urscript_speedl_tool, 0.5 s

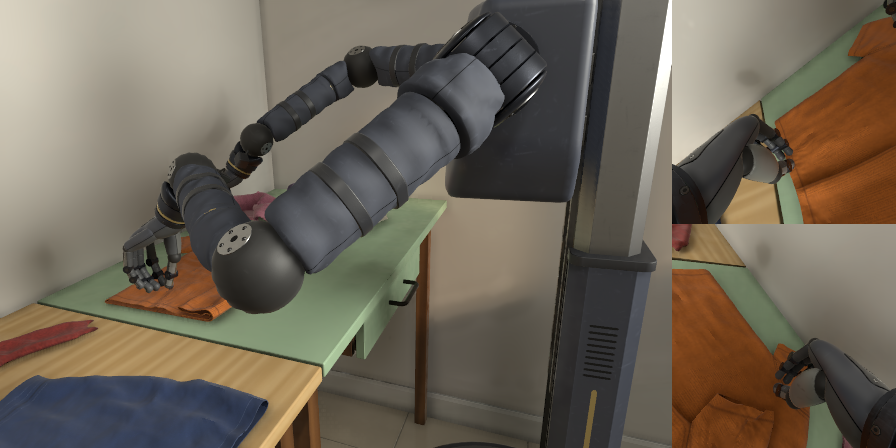R -286 344 1060, 0 100 0, -100 0 -1, 5, tips 15 37 124, 21 56 125, 4 57 125, -13 56 121, -28 59 109. L -318 349 782, 1 100 0, 94 -1 -33, 4, tips 15 -37 125, 21 -56 125, 4 -56 126, -13 -57 122, -28 -59 109. Base. Camera 1201, -1 31 95, 100 4 0

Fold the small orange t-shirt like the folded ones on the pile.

speedl(in_tool([-0.007, 0.016, 0.001, 0.00, 0.00, -0.01]), a=5) # right
rq_move(196) # right
set_thumb([0.000, -0.023, 0.000]) # right
set_index([0.000, 0.023, 0.001]) # right
set_middle([0.000, 0.023, 0.000]) # right
set_ring([0.001, 0.019, 0.000]) # right
set_little([-0.002, 0.022, 0.000]) # right
speedl(in_tool([0.000, -0.019, 0.000, 0.00, 0.00, 0.00]), a=5) # left
rq_move(202) # left
set_thumb([0.001, 0.021, 0.000]) # left
set_index([0.000, -0.023, 0.000]) # left
set_middle([-0.002, -0.022, 0.000]) # left
set_ring([0.001, -0.016, -0.001]) # left
set_little([0.000, -0.021, 0.000]) # left
set_base([0.000, 0.000, 0.000])
